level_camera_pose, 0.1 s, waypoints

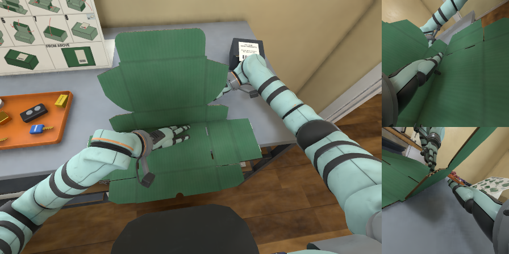R 68 497 364, -32 88 -35, -92 -37 -11, 25, tips 46 87 63, 23 121 81, 3 129 85. L -49 463 197, 13 99 5, -62 12 -78, 7, tips 47 -87 63, 22 -119 84, -3 -95 107. Base. Head -8 50. Camera 1302, 2 87 50, 100 -3 0
R517624341468588465408463489025t500500500i500500500m500500500 L488616299513599505438512422007t500500500i500500500m500500500 B500500500 E500500

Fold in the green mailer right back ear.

R517625341469588465408463489024t501500500i500499501 L486612301507600501420506440020t499499500i500498498m505473485 B501500500 E502501
